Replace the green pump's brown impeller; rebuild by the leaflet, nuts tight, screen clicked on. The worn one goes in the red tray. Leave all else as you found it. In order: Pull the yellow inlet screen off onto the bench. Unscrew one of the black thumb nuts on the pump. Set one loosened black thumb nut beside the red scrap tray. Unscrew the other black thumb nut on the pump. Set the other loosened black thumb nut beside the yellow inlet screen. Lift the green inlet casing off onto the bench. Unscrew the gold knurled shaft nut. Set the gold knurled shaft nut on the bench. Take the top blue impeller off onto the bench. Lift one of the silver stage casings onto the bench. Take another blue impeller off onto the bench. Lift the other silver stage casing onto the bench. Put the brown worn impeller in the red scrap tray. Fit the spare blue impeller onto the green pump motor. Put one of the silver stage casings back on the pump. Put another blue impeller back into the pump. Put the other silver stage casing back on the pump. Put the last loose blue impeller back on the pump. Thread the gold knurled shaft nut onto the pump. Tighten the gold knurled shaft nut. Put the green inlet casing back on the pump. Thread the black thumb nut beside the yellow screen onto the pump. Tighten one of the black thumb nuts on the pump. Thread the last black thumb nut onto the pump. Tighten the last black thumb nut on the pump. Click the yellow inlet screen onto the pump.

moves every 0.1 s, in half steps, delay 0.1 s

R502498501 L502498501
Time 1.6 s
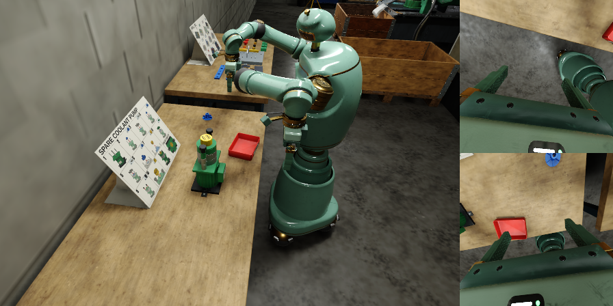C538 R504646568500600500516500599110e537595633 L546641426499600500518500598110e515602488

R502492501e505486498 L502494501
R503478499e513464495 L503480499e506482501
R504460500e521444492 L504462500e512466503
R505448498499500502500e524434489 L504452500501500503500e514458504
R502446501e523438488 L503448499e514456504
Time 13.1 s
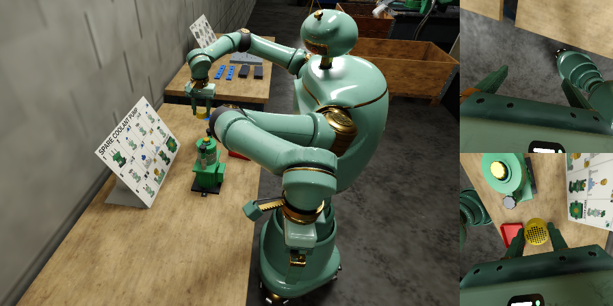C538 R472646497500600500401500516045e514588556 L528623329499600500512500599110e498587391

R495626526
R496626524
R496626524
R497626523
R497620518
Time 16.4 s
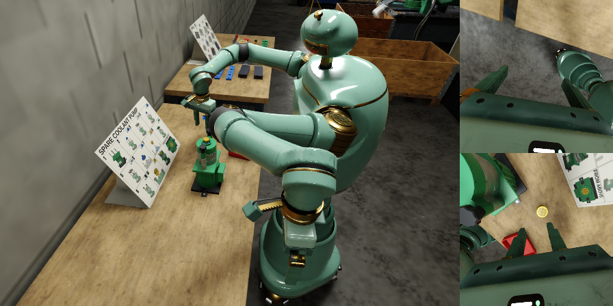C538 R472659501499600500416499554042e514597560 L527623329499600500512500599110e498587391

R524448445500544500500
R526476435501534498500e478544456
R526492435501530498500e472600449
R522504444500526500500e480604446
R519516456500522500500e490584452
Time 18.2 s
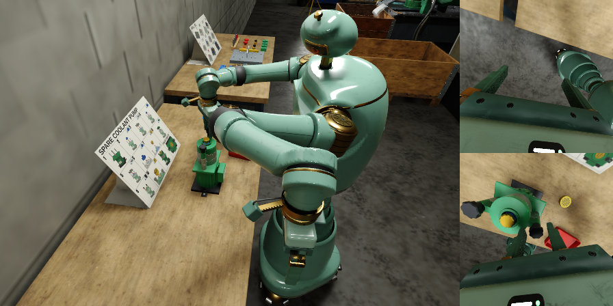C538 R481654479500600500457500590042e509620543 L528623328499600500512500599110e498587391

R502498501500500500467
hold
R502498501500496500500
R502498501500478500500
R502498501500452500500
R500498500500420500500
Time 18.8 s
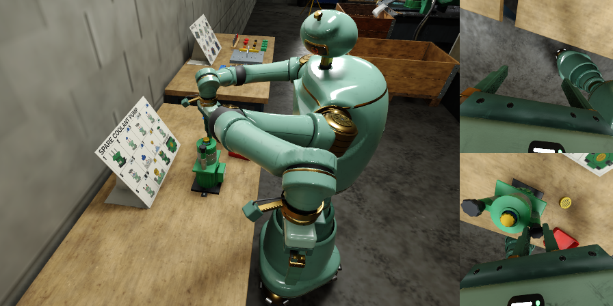C538 R481654479500600500451500587026e509620543 L527623328499600500512500599110e498587391

R500498500500398500500e497460512
R500498500500390500500
R501498503500388500500
R499498502500388500500
R499498502500388500500
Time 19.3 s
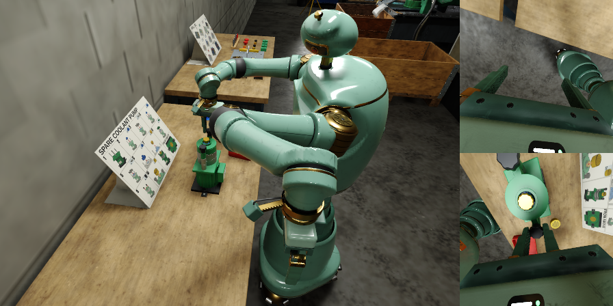C538 R481654479500600500401500513026e509611545 L528623328499600500512500599110e498587391

R499498502500388500500
R499498502502388501500
R499496502502388501500
R499496502502388501500
R500496500500388500500e502480501
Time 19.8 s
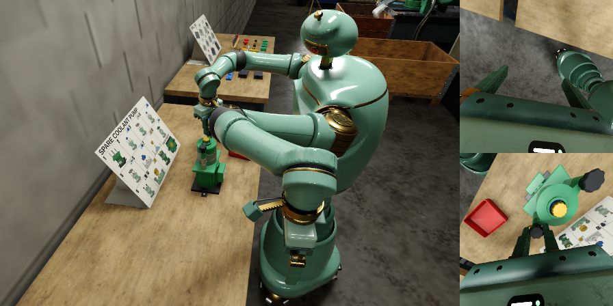C538 R481654479500600500440500420026e509603546 L528623328499600500512500599110e498587391

R500496500499388502500
R500496500499388502500
R498496499499388502500
R498496499499388502500
R498496499499386502500
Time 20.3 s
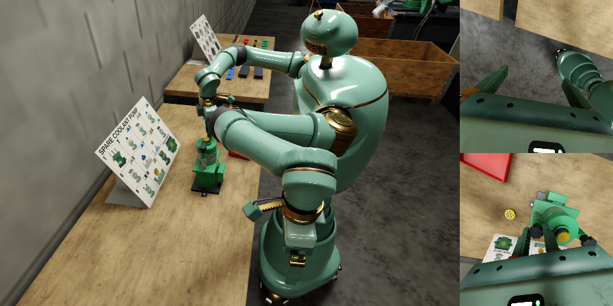C538 R481654479501600500541500409026e509597546 L528623329499600500512500599110e498587391

R498496499499386502500
R498496499499388502500
R498496499499388502500
R498496499499388502500
R500496500499388502500e502490501
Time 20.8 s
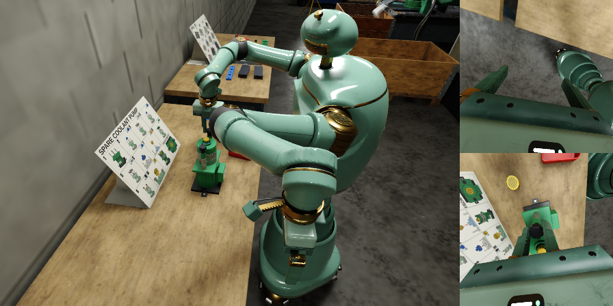C538 R481654480501600500600499492026e510592545 L528623329499600500512500599110e498587391

R500496500499388502500
R500496500499388502500
R500496500499386502500
R500496500500386500500
R500496500500388500500
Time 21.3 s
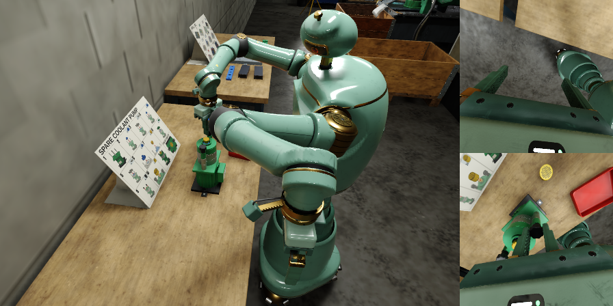C538 R481654480500600500564500577026e510588545 L527623328499600500512500599110e498587391

R500496500500388500500
R500496500500392500500
R500496500500410500500
R500496500500436500500
R500496500500466500500
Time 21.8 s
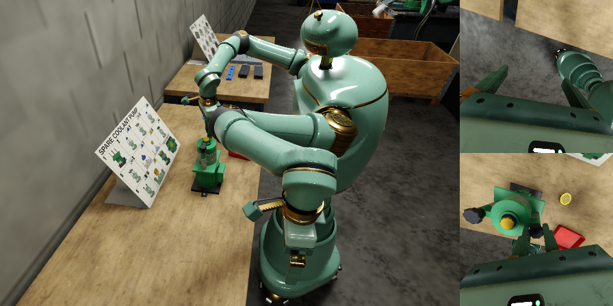C538 R481654479500600500460500592026e511585544 L528623328499600500512500599110e498587391

hold
hold
R500496500500500500513
hold
R502498501500508500500
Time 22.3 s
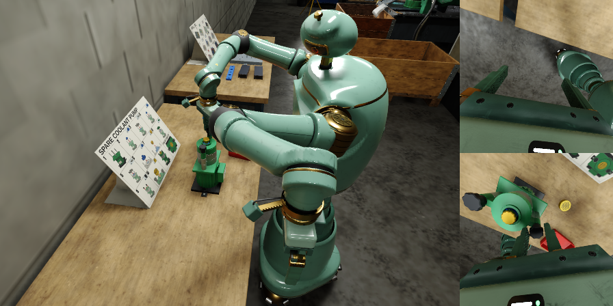C538 R481654479500600500446500584039e511585544 L528623329499600500512500599110e498587391

R502500501500540500500
R502500501500576500500
R502500501500600500500
R502500501500612500500e496520505
R500500500500618500500
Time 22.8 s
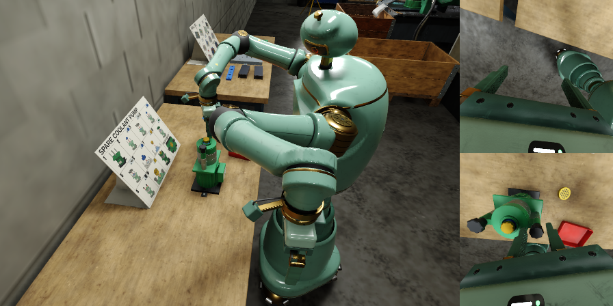C538 R481654479500600500493500600039e511586544 L527623328499600500512500599110e498587391

R500500500497618501500
R502500501499618502500
R502498501500618500500
R500498500500618500500
R503500499498618499500
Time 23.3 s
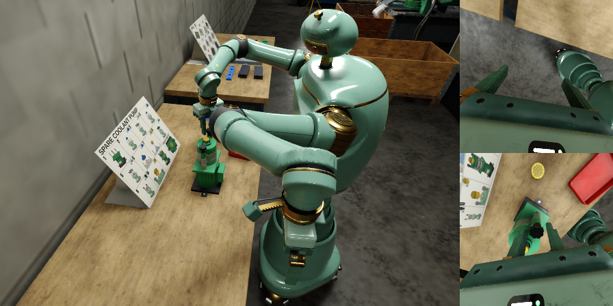C538 R481654480500600500587500550039e510590545 L528623329499600500512500599110e498587391

R502500501498618499500
R502498501500618500500
R500498500500618500500
R502500501500618500500
R500500500500618500500e497526503
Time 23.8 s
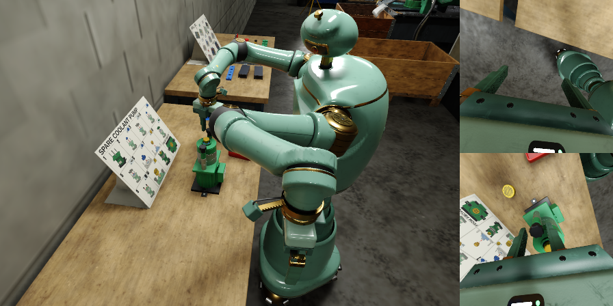C538 R481654479501600500582499443039e510594546 L528623328499600500512500599110e498587391

R502500501500618500500
R502500501500618500500
R502500501502618501500
R501500498502618501500
R501500498500618500500
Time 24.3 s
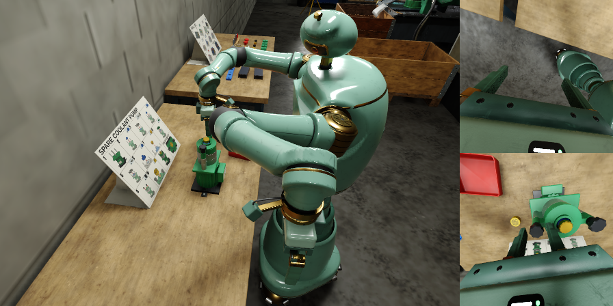C538 R481654480500600500485500401039e509600546 L527623329499600500512500599110e498587391

R500498500500618500500e499530497
R501500503500618500500
R502500501500618500500
R502500501500616500500
R500500500500618500500
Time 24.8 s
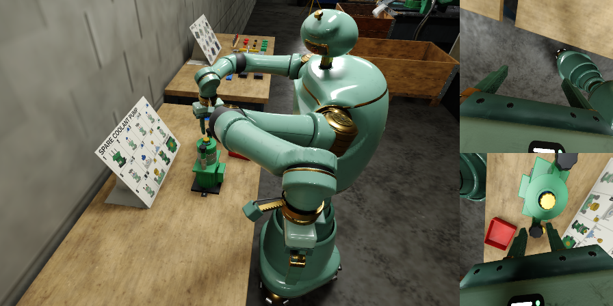C538 R481654480500600500404500471039e509607546 L528623329499600500512500599110e498587391

R502500501500618500500
R503500499500618500500
R503498499500614500500
R502500501500592500500e501530492
R500500500500566500461e503538488
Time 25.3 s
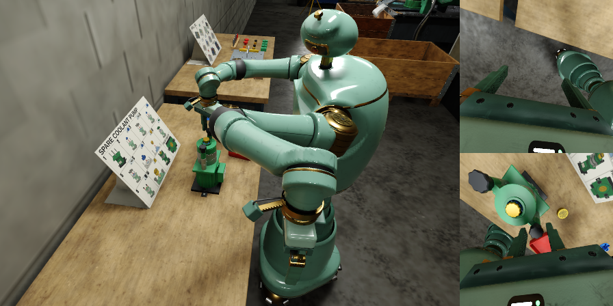C538 R481654479500600500431500573039e509615544 L528623328499600500512500599110e498587391

R500500500500536500500
hold
hold
R500500500500492500500
R500500500500460500500
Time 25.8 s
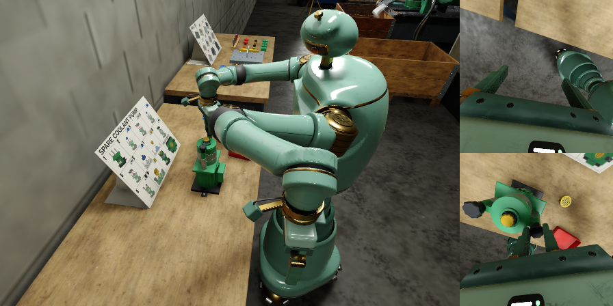C538 R481654479500600500457500591026e509619543 L528623328499600500512500599110e498587391

R500498500500424500500
R500498500500400500500
R500498500500388500500
R500498500500384500500
R500498500500382500500
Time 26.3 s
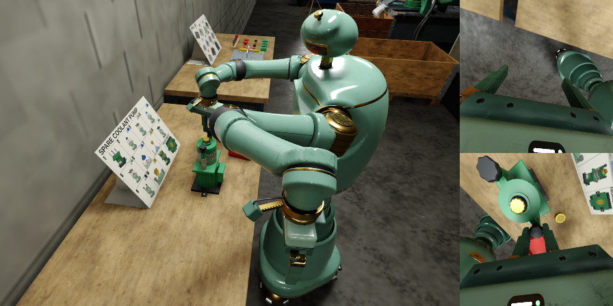C538 R481654479500600500408500540026e509614544 L528623329499600500512500599110e498587391

R500498500500382500500
R500498500500382500500
R500498500500382500500
R500498500499382502500
R500498500499382502500
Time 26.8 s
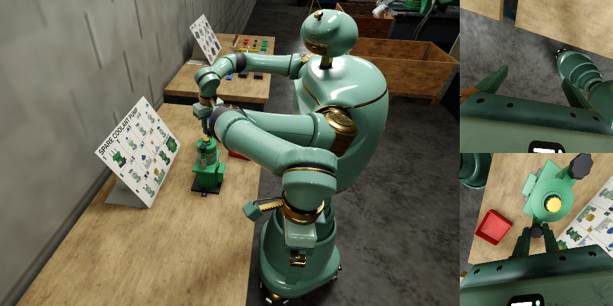C538 R481654479501600500424500435026e509605546 L528623329499600500512500599110e498587391

R500498500499382502500
R500498500499382502500
R500498500499382502500
R500498500499382502500
R500498500499382502500
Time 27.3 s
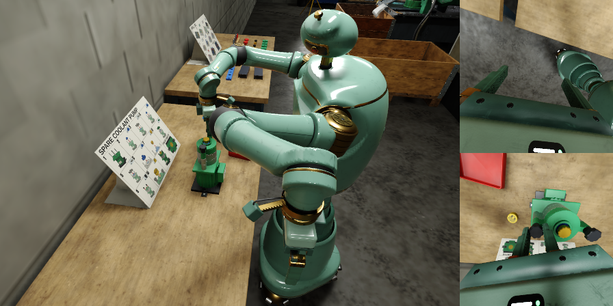C538 R481654479501600500526500403026e509598546 L528623328499600500512500599110e498587391

R500498500499382502500
R500498500499382502500e502488501
R500498500499382502500
R500498500500382500500
R500498500500382500500
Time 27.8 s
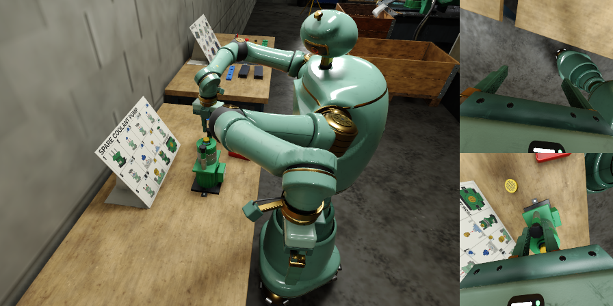C538 R481654479500600500598500481026e510593546 L527623329499600500512500599110e498587391

R500498500500382500500
R500498500500382500500
R500498500500382500500
R500498500500382500500
R500498500500380500500
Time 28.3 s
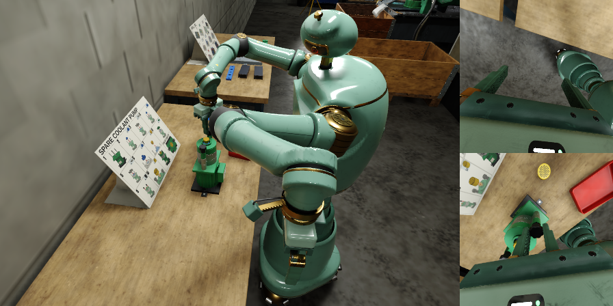C538 R481654479500600500560500580026e511588545 L528623329499600500512500599110e498587391

R500496500500382500500
R500496500500386500500
R500496500500406500500
R500498500500432500500
R500498500499464502500
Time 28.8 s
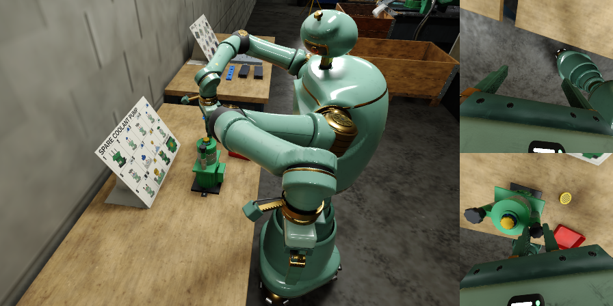C538 R481654479500600500460500592026e511585544 L528623328499600500512500599110e498587391

hold
hold
R500498500500500500513
hold
R500498500
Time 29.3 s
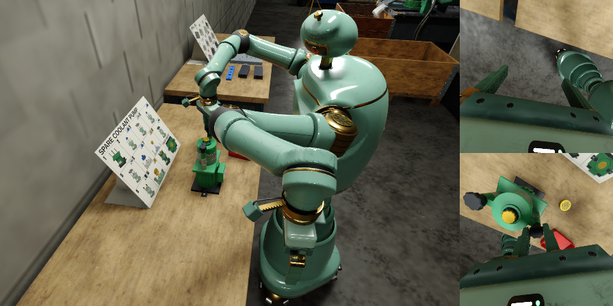C538 R481654479500600500446500584038e511584544 L528623328499600500512500599110e498587391

hold
R500498500500506500500
R502500501500540500500
R502500501500576500500e498514506
R502500501500600500500
